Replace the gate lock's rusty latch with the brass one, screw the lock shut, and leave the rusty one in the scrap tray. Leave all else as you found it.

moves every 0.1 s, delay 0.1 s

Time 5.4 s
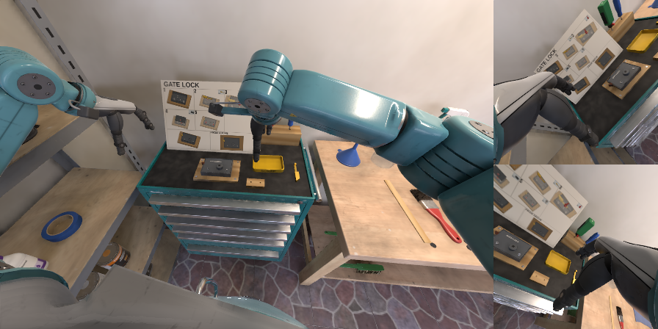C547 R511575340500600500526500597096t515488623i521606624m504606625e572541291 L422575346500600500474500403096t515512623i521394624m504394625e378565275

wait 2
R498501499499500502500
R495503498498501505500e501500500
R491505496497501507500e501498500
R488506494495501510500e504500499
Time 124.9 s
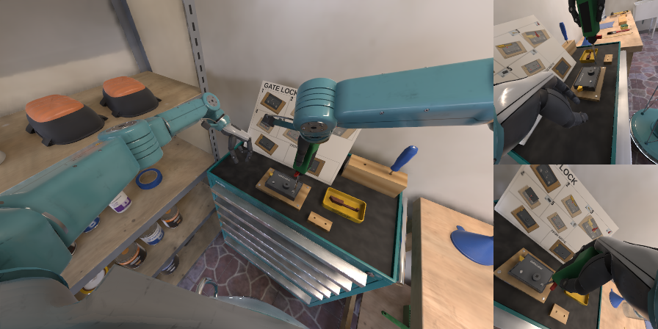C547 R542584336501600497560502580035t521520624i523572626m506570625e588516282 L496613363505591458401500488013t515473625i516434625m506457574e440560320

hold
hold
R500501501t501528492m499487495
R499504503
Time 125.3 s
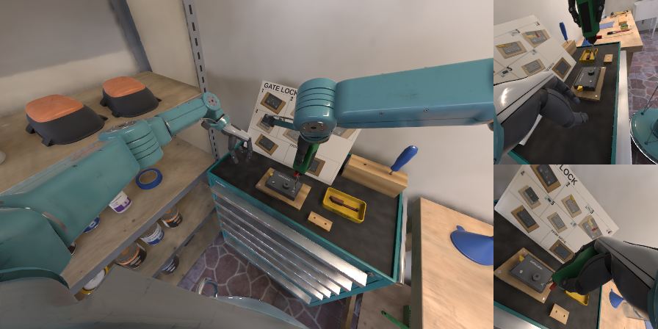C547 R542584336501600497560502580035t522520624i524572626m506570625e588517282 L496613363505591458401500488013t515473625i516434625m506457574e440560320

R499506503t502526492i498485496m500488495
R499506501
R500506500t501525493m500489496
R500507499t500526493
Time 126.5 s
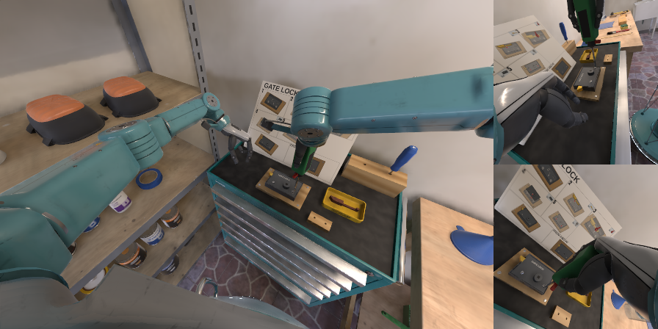C547 R542588337501600498560501580035t523520624i524572625m506569625e588519283 L496613363505591458401500488013t515473625i516434625m506457574e440560320

hold
hold
hold
hold
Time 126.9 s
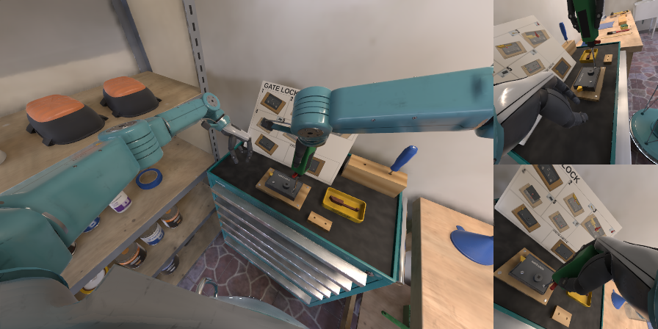C547 R542588337501600498560501580035t523521624i524572625m506569625e588519283 L496613363505591458401500488013t515473625i516434625m506457574e440560320

hold
hold
hold
R501508499
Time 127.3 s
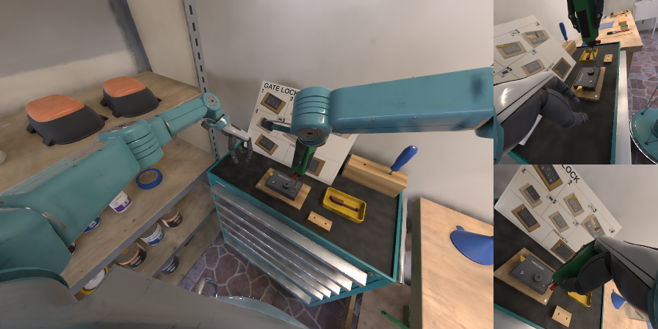C547 R542588337501600498560501580035t523520624i524572625m506569625e588519283 L496613363505591458401500488013t515473625i516434625m506457574e440560320

R501507499
hold
hold
hold
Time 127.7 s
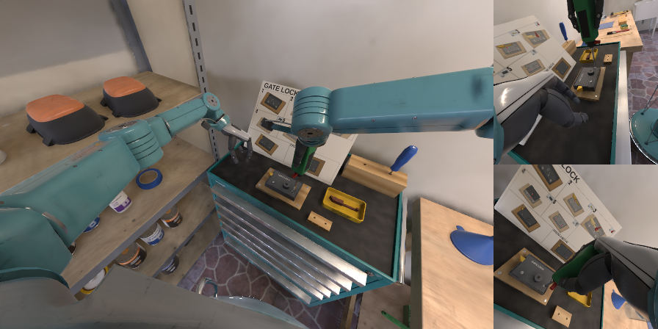C547 R542588337501600498560501580035t523521624i524572625m506569625e588519283 L496613363505591458401500488013t515473625i516434625m506457574e440560320

hold
hold
hold
R501506499
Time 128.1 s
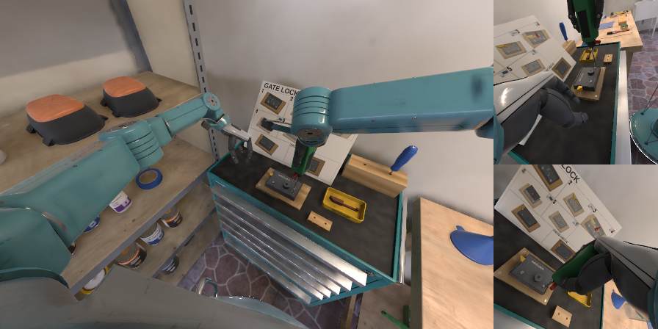C547 R542588337501600498560501580035t524521624i524572625m506569625e588519283 L496613363505591458401500488013t515473625i516434625m506457574e440560320

R501504498
R502502498
R503500497
R504497497
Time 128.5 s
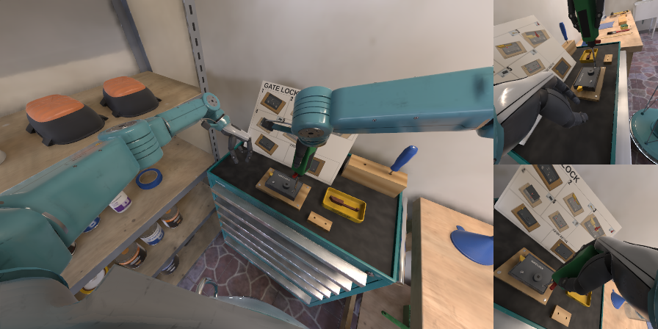C547 R543587337501600497560501580035t524520624i524572625m506569625e588518283 L496613363505591458401500488013t515473625i516434625m506457574e440560320

R504494497
R502491498501500500500t499530491m500488496
R499491499
R497494500501500501500t499529492i498483496
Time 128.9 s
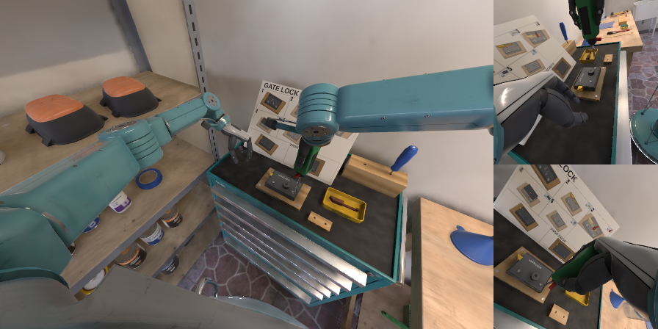C547 R544585336501600498560501580035t524520624i524572625m506569625e590517282 L496613363505591458401500488013t515473625i516434625m506457574e440560320

R496498500
Rt499527492i498484496m499488496
R499500500m499489496
Rt499526493
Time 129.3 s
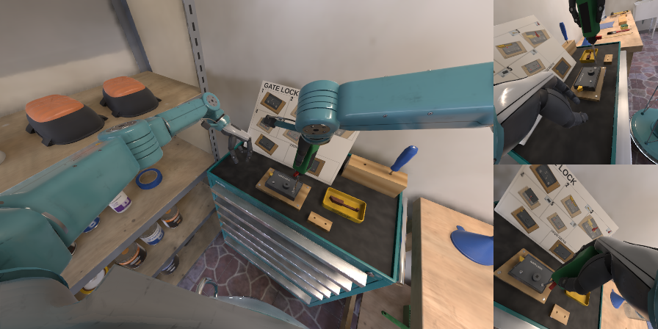C547 R543585336500600498560501580035t524520624i523572625m505569625e589517282 L496613363505591458401500488013t515473625i516434625m506457574e440560319

hold
hold
R500501501
R500503502
R500505502
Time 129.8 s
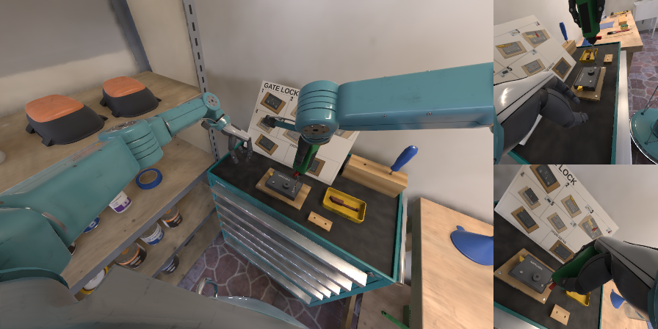C547 R543585336500600498560501580035t524520624i523572625m505569625e589518282 L496613363505591458401500488013t515473625i516434625m506457574e440560320

R500506501
R500506500
R500506500
R500506500
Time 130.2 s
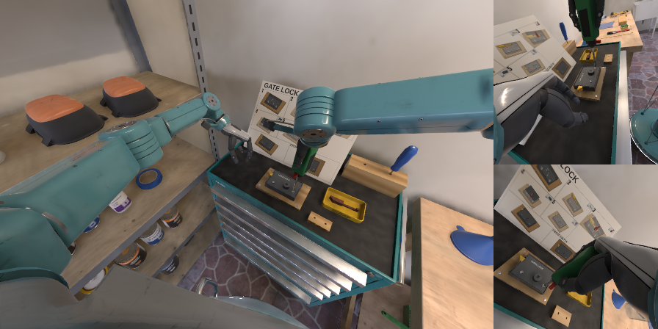C547 R543588336500600498560501580035t524520624i523572625m505569625e589519282 L496613363505591458401500488013t515473625i516434625m506457574e440560320

R500508500t498527492
hold
Rt498529491i499482495m501488495
Rt499531490m500487495
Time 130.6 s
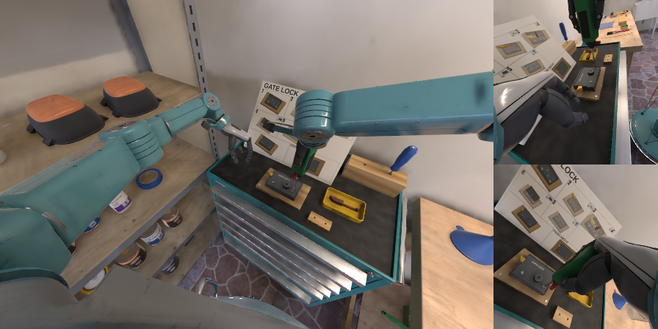C547 R542588337500600499560501580035t523520624i523572625m505569625e589520283 L496613363505591458401500488013t515473625i516434625m506457574e440560320

Rt500532490i499481495
Rt500533489m500486495
hold
hold
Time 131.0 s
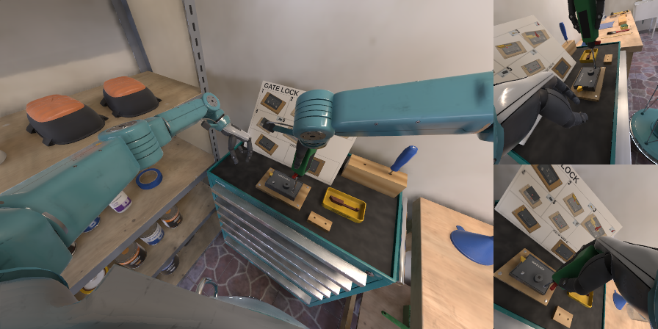C547 R542588337500600499560501580035t522520624i524572625m506569625e589520283 L496613363505591458401500488013t515473625i516434625m506457574e440560320

R501507498
Rt500531490i498482495
R501507499
Rt500530491m499487496
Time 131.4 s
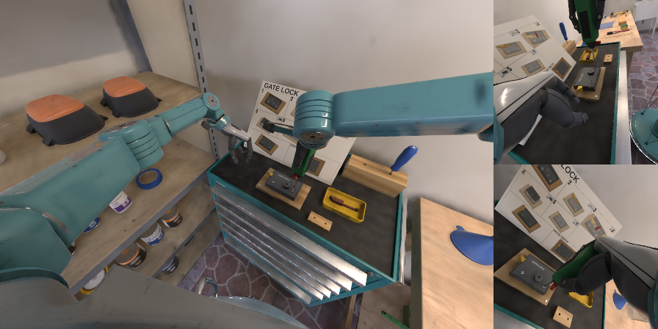C547 R542588337500600499560501580035t523520624i524572625m506569625e589520283 L496613363505591458401500488013t515473625i516434625m506457574e440560320

hold
hold
hold
hold
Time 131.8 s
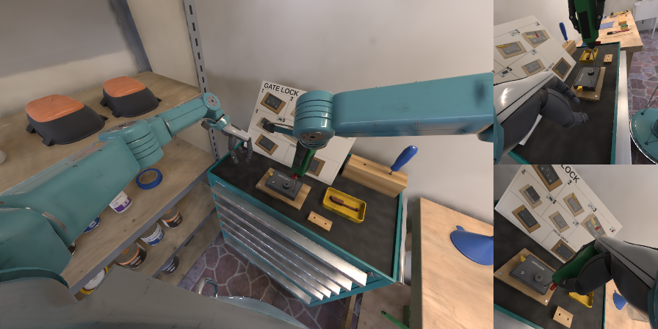C547 R542588337500600499560501580035t522520624i523572625m506569625e589520283 L496613363505591458401500488013t515473625i516434625m506457574e440560320

Rt500529492i498483496m500488496
R501507499
R501506499
hold
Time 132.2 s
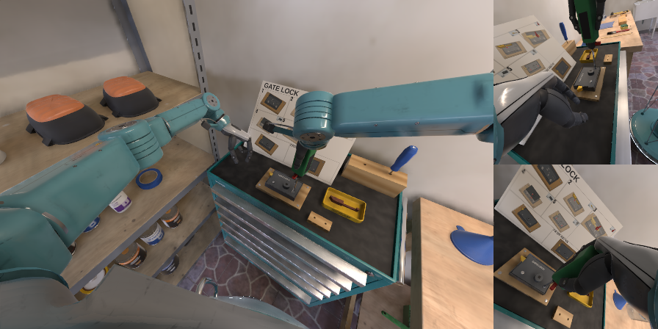C547 R542589337500600499560501580035t523520624i523572625m506569625e589520283 L496613363505591458401500488013t515473625i516434625m506457574e440560320

R501507499
hold
hold
hold
